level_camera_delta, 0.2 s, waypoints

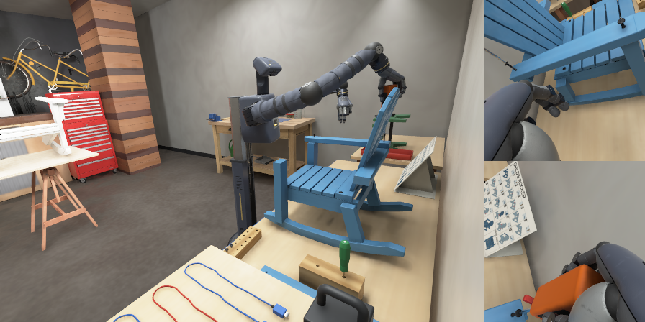R 651 98 1096, -1 100 -1, 99 1 13, 37, tips 19 20 124, 20 71 125, 4 73 125, -13 64 122, -28 67 109. L 581 232 1433, 0 100 0, 18 0 98, 74, tips 15 -2 125, 24 -91 126, 7 -91 126, -10 -40 65, -21 -39 60. Base. Camera 664, -2 30 95, 100 7 0

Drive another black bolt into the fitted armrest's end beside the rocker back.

R500485500500500500485t500531490i500482495m500488496r501498500l500500500 L499499501500500500499t500500500i500500500m500500500l501500500 B500500500
